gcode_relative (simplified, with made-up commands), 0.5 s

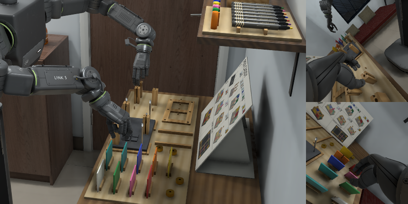R 485 -262 161, 0 0 -100, 100 0 0, 18, tips 13 24 105, 20 55 106, 5 55 105, -8 34 56, -18 32 50. L 454 271 110, 0 0 -100, 1 100 0, 33, tips 12 -17 104, 19 -62 105, 6 -62 105, -8 -34 56, -18 -33 50. Base. Camera 726 -1442 868, -11 89 -44, 99 14 4

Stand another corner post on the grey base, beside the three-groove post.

T1 G91 G1 X0.0 Y0.0 Z0.0 A0.0 B0.0 C0.0 S18.7
T2 G91 G1 X-0.6 Y-0.3 Z-35.0 A-0.1 B0.0 C0.5 S23.8
T2 M100 (thumb) 0.9 -5.3 0.0
T2 M100 (index) 0.0 5.1 0.0
T2 M100 (middle) 0.0 6.3 0.0
